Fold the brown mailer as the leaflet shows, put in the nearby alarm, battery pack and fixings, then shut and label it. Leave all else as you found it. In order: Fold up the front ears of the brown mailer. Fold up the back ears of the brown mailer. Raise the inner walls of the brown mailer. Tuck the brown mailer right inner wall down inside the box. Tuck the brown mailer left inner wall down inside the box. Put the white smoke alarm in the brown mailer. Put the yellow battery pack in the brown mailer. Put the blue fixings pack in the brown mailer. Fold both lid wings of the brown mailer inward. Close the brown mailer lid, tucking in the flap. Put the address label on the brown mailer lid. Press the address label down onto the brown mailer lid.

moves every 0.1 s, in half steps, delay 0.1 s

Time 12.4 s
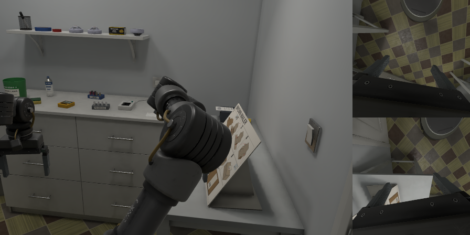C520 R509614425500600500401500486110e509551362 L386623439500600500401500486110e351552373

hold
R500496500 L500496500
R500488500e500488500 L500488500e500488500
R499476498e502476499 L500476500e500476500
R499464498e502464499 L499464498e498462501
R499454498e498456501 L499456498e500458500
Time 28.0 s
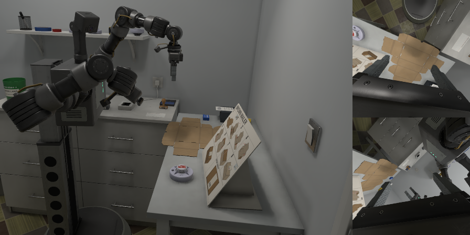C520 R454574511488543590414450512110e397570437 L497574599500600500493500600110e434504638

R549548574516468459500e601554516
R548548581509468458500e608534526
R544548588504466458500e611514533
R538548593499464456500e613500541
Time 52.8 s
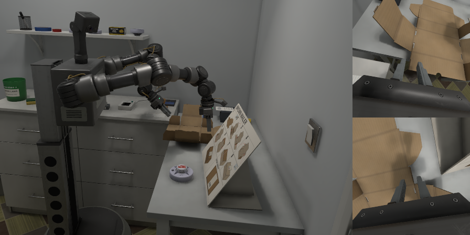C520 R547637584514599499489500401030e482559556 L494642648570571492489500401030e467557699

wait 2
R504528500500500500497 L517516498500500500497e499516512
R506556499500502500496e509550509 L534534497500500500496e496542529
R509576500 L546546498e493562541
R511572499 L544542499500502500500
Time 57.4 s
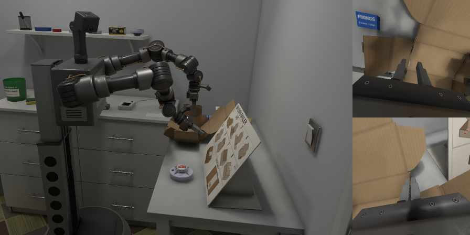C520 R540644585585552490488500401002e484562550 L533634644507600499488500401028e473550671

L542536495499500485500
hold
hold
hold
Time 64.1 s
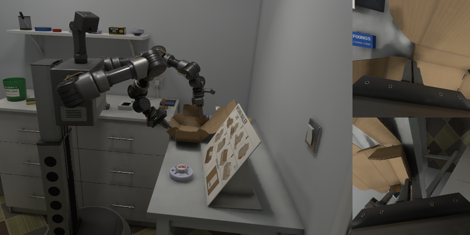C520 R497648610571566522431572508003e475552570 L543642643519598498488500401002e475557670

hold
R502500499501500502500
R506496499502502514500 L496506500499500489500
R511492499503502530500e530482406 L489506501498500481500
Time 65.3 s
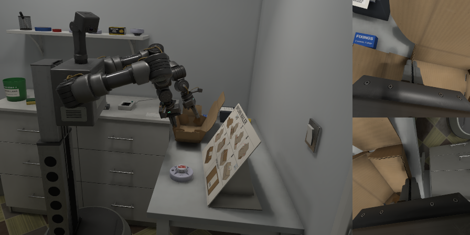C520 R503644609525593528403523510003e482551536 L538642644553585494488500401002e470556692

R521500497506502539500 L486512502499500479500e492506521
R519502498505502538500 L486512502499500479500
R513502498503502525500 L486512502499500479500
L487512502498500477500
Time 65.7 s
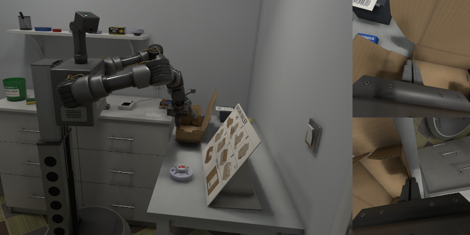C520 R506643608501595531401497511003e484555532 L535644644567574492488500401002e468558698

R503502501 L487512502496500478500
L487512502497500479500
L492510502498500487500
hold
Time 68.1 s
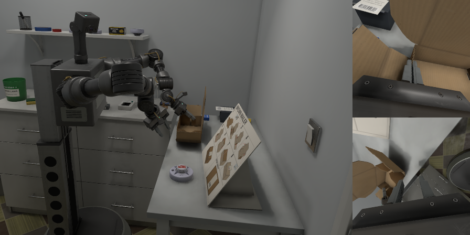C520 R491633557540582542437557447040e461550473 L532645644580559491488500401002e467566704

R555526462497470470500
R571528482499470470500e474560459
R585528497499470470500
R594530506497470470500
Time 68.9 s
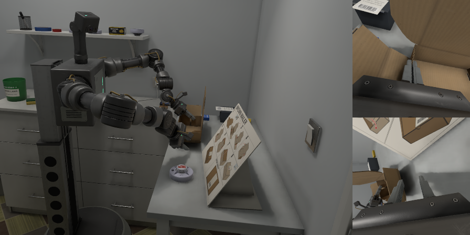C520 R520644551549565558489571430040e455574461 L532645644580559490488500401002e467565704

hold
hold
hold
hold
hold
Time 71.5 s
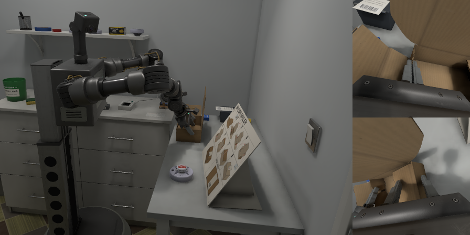C520 R527641592547582534489544411049e482558511 L532645645581558491489500401002e467566704

R502530499464500504497
R503530496464500504500
R503530496462500505497
R502528495462500505496
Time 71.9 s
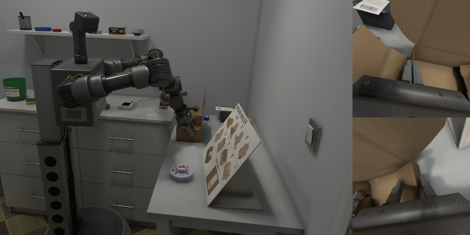C520 R527646591544589512488520403043e484554528 L532645645581558491489500401002e467566703

R500524496467500505487
R498516483478500504500
R499510479492500502490e498494505
R499508479498500501490
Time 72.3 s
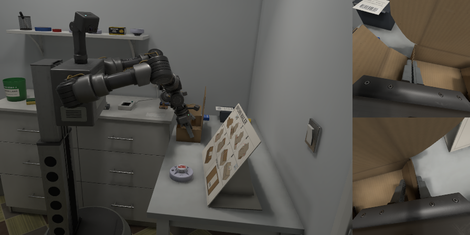C520 R526649590542591495488500401026e483555543 L532645645581558491489500401002e467566704

R501504484
hold
R503504492498502501494 L501508502500500500500
hold
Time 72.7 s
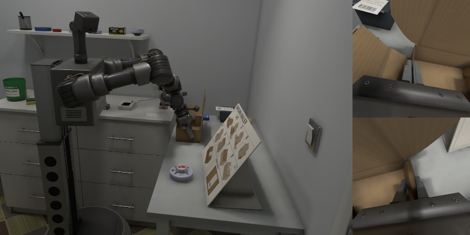C520 R526649588542591496488501401024e483554542 L532645644581558490488500401002e467566704

R503504492496502502490
hold
hold
hold
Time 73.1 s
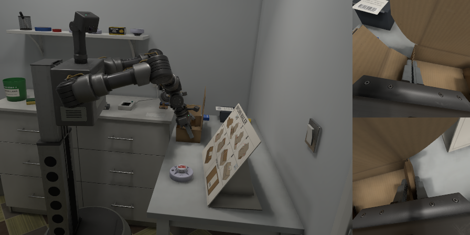C520 R526649588542591497488503401022e483554541 L532645644581558490488500401002e467566704

R503512492
R503524492
R503536492
R503548492
R503558492
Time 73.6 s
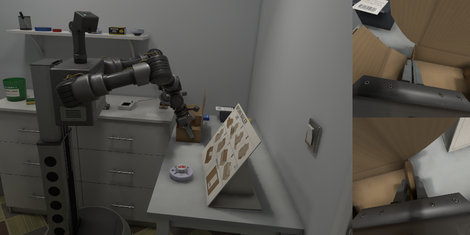C520 R526649588542591497488503401022e483554541 L532645644581558490488500401002e467566704

R502562490
R502560490
R503550492495500504490
R504542494495500504497
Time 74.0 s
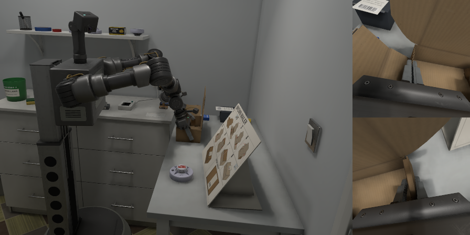C520 R526653588543590497488502401021e484557541 L532645644581558490488500401002e467566704

R504536494497500504490
R504538494
R505538493
R504538494
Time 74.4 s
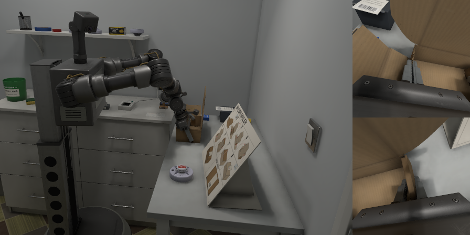C520 R526654588542591497488502401019e484558541 L532645644581558490488500401002e467566704

R504538494496500500500
hold
hold
R506504499500500500500 L506504499
hold
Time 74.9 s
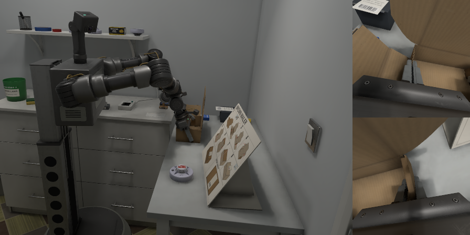C520 R526654588542591497488502401019e484558541 L532645644581558490488500401002e467566704

hold
hold
hold
R503524496496498497500
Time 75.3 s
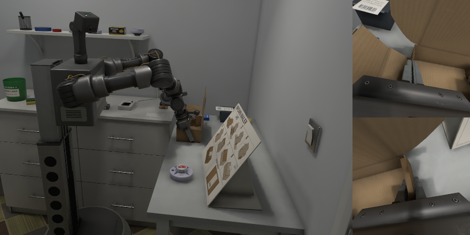C520 R526654588541591497488502401017e484558541 L532645644581558490488500401002e467566704

R504540494494498496500
R503542492
hold
hold
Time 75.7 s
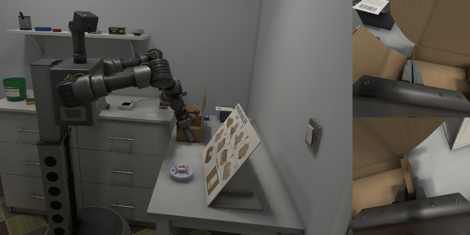C520 R526654588541591497489501401017e484558541 L532645644581558491488500401002e467566703

R503524492494500496513
R503506492
R503492492
R505480496497500495487
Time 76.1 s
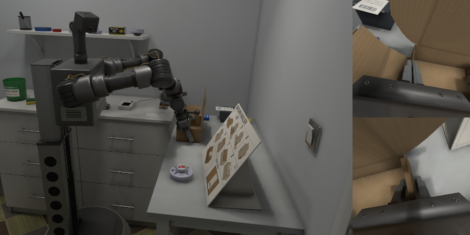C520 R526654587540591495489500401030e484558542 L532645644581558490488500401002e467566704

R504482498
hold
hold
hold
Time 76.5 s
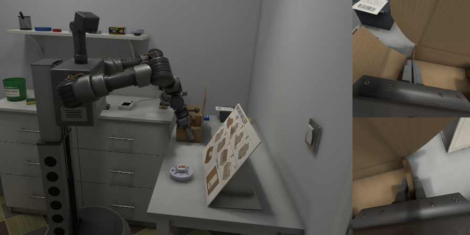C520 R526651587542591495489499401017e483556541 L532645644581558490488500401002e467566704

hold
R502502499499500498491
hold
R500502500
R501502502498502501500
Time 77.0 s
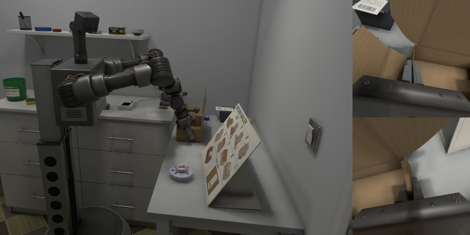C520 R526651587543590495489500401009e484556541 L532645644581558490488500401002e467566704

R501502502
R501512502
R501522502
R501530502
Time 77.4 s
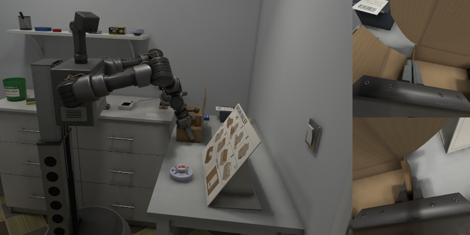C520 R526652587543590495489499401010e484556541 L532645644581558490488500401002e467566704

R501536502
R503536501
R503536501
R503536501
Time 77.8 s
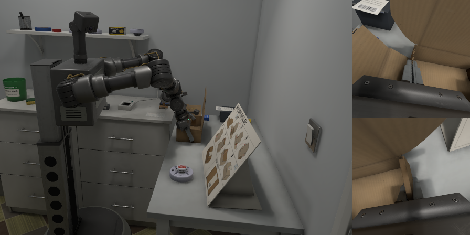C520 R526654587542591495489500401010e484558541 L532645644581558490488500401002e467566704

hold
R504534500
hold
hold
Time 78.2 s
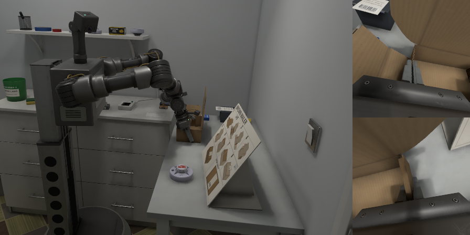C520 R526655587540592496489500401010e484559541 L532645644581558491488500401002e467566704

R506532499498502492510
hold
hold
hold
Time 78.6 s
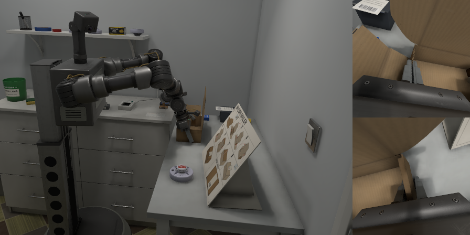C520 R526655587539592496489500401020e484559541 L532645644581558491488500401002e467566704

hold
R508532498
R508534498
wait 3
R508516498e498502519 L504506500500502500526
R508502498497502488488 L498502501498502501500
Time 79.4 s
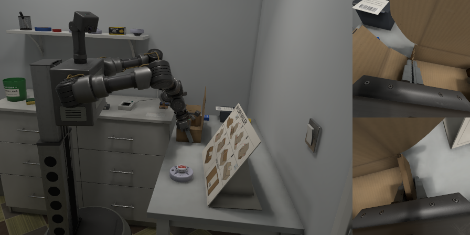C520 R525655587538593497490500401020e485559540 L532645644581558491488500401002e467566704

R509500500 L468480502492504506500
L435456509485504514523
R504504498 L416438518479506517500
R502506499 L415438530479506517500e430450580
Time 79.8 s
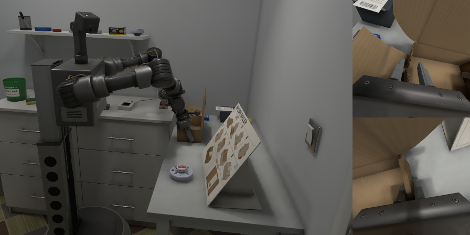C520 R526654587540591495489500401010e484557542 L526641645578561486487494401040e463562709

L422444546479506517500e412462593
R502506499498502496497 L428450559477506518500e394478604
L444466578476506520500
L464482592475508521500
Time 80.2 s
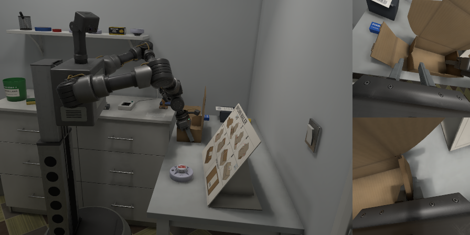C520 R526654587541591495489500401010e484557542 L510630653570567474484478404039e447555727

R503508501498500496500 L488504601476508520500
L506518601477506518500
R502508499 L521528599477506518500
L532532591476506518500e469528519
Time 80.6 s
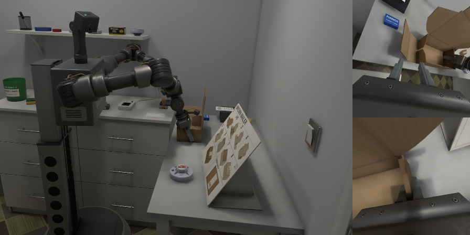C520 R526654587541591495489500401010e484557542 L506629672558570459484461409039e425563745

L553536565475508521500
L575540533475508521500
L592540498476508520500
L597538476477506518500
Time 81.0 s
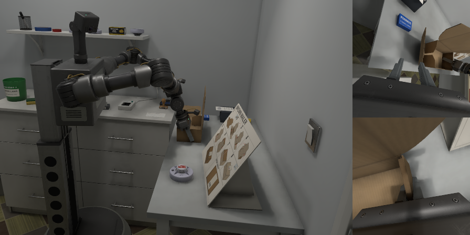C520 R526654587541591495489500401010e484557542 L516636686546569444486444419039e427568745

L598534464479504517500
L592532465481504516500
L559520476489502510500
hold
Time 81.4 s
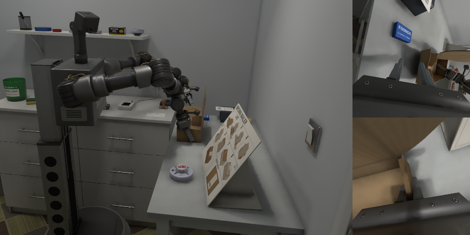C520 R526654587541591495489500401010e484557542 L535643681535565433491431428039e447575731

hold
hold
hold
hold
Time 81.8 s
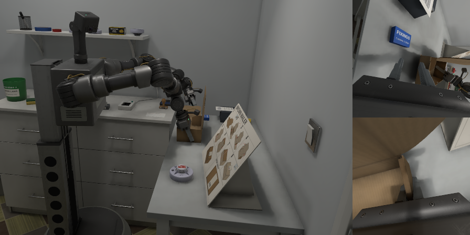C520 R526654587541591495489500401010e484557542 L537644679534564431492429430039e450576729

L503502501
L504500500
L504500500
hold
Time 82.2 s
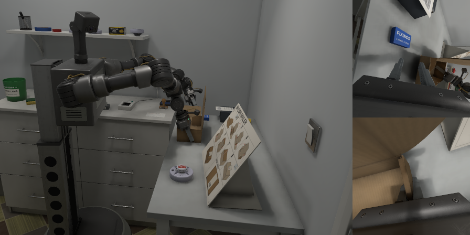C520 R526654587541591495489500401010e484557542 L538644679534564432492430430039e450576728

hold
hold
L497500475500500500505
L496498451500500500510
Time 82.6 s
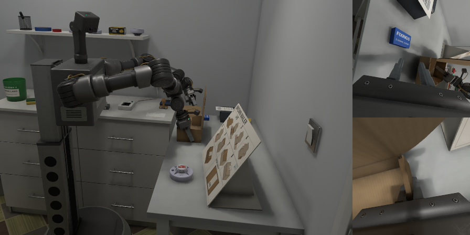C520 R526654587541591495489500401010e484557542 L538644679534564432492430430039e450576728

L494496436
L495494434500500500511
L493494421e512494488
L492490409500500500509e516490483
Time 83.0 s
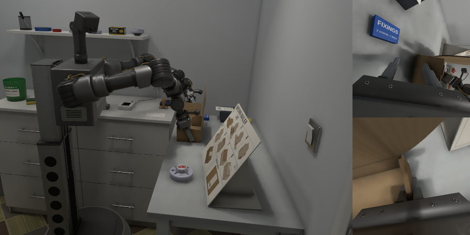C520 R526654587541591495489500401010e484557542 L537643667534564432492430430060e451576727

L490488401e523488474
L489486403
L489488412
L493488426502502499493
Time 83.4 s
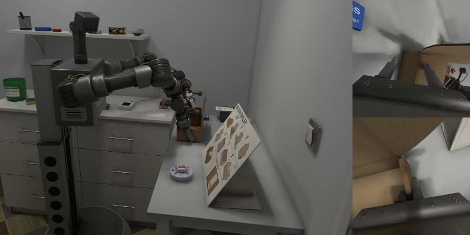C520 R526654587541591495489500401010e484557542 L534640648535564432492430429069e455574723

L495498449515502499500
L499506474530500497485
L501510493538500495500
L499510494539502497496
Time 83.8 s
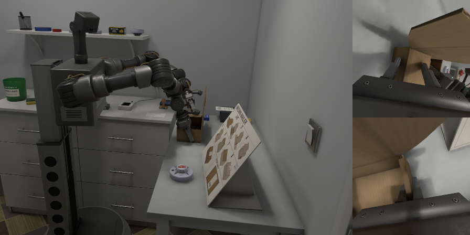C520 R526654587541591495488500401009e484557541 L533640640536572441491440421055e459570717

L501516497539502497500
L501522497537500498496
L500528500536500496500e525466441
L500530500536500496496e526474439
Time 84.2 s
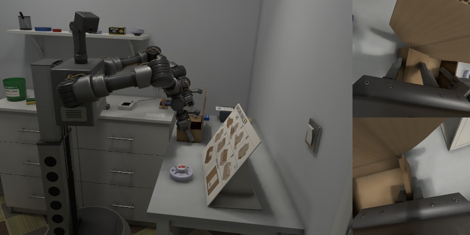C520 R526654587540591495488500401009e484557542 L533642639538584461489462408049e464561707

L501528502536500496500e526478434
L501530502535500499497e525486432
L502530504535500499496e524496435
L503528505534500497487e523510442
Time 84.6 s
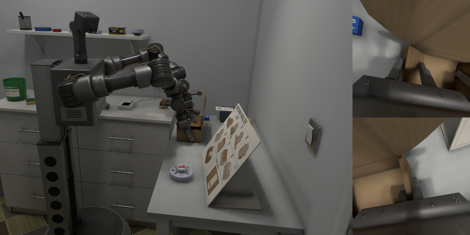C520 R526654587540591495488499401009e484557542 L533647640541590483488487402042e469556695

L504520518521500499500e512512474
L503514521507502501490e503510501
L504510522501500502490e497504512
Le499504507
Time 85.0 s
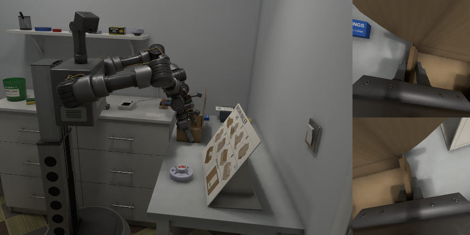C520 R526654587540591495488500401009e484557542 L534649642542590494488499401023e471557688

L503506512503500501495
L503506510503500501500
hold
L503506510503500501490
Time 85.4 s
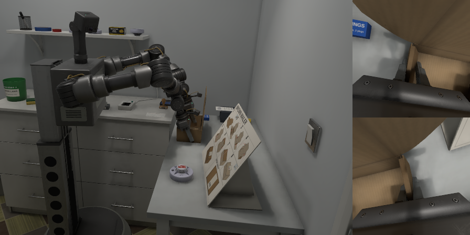C520 R526654587540591495488500401009e484557542 L534649642542590494488499401023e471557689

hold
hold
hold
L503508510
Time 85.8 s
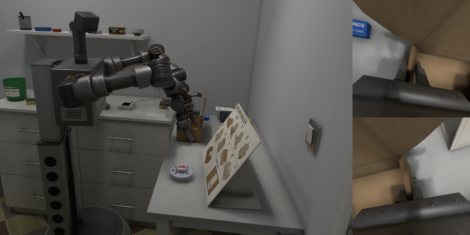C520 R526654587540591495488500401009e484557542 L534649642542591493488498401021e471557690

L503520510
L503532510
L503544510
L503554510
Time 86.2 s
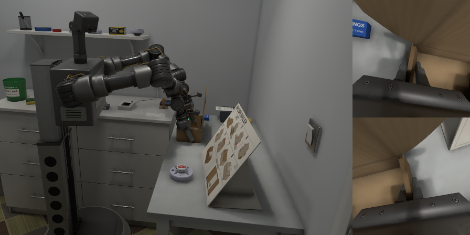C520 R526654587541591495488500401009e484558542 L534649642543590493487498401021e471557690

L502562513
L502566513
L502566513
L502564513
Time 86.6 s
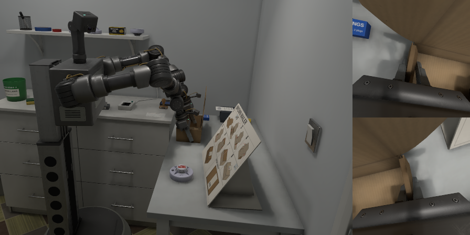C520 R526654587541591495488500401009e484558542 L534650642545589493488498401023e471559690

hold
hold
hold
L500530513506500508510
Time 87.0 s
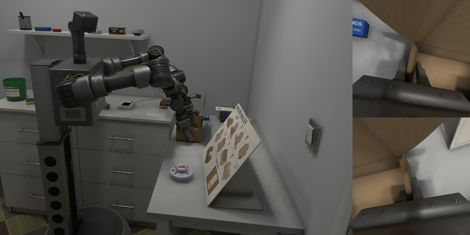C520 R526654587541591495488500401009e484558542 L534651642545589492488498401023e471560690

L500506513506500508505
L502498513
R506506499 L505488506504500503483
L503486505
